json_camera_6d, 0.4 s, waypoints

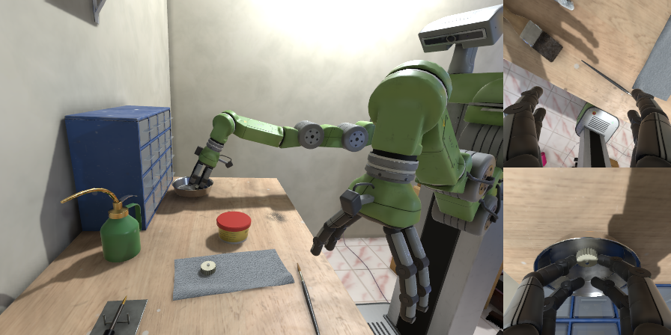R -208 60 935, -47 86 19, 16 30 -94, 27, tips 18 -21 146, 18 22 146, -18 13 144, -18 -12 144. L 166 156 379, -13 96 24, -56 -27 78, 126, tips 18 74 147, 18 -74 147, -18 -74 147, -18 74 147. Camera 376, 5 -96 -29
{"right": {"position": [-0.208, 0.060, 0.935], "rotation": [0.867, 0.416, 0.275, 0.155, 0.299, -0.942], "gripper": 0.027, "thumb": [0.018, -0.021, 0.146], "index": [0.018, 0.022, 0.146], "middle": [-0.018, 0.013, 0.144], "ring": [-0.018, -0.012, 0.144]}, "left": {"position": [0.166, 0.156, 0.379], "rotation": [-0.818, 0.037, -0.574, -0.561, -0.269, 0.783], "gripper": 0.126, "thumb": [0.018, 0.074, 0.147], "index": [0.018, -0.074, 0.147], "middle": [-0.018, -0.074, 0.147], "ring": [-0.018, 0.074, 0.147]}}

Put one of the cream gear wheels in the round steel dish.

{"right": {"position": [-0.208, 0.061, 0.935], "rotation": [0.863, 0.422, 0.277, 0.160, 0.291, -0.943], "gripper": 0.030, "thumb": [0.018, -0.022, 0.147], "index": [0.018, 0.024, 0.147], "middle": [-0.018, 0.015, 0.144], "ring": [-0.018, -0.014, 0.144]}, "left": {"position": [0.166, 0.156, 0.378], "rotation": [-0.818, 0.037, -0.574, -0.561, -0.269, 0.782], "gripper": 0.126, "thumb": [0.018, 0.074, 0.147], "index": [0.018, -0.074, 0.147], "middle": [-0.018, -0.074, 0.147], "ring": [-0.018, 0.074, 0.147]}}
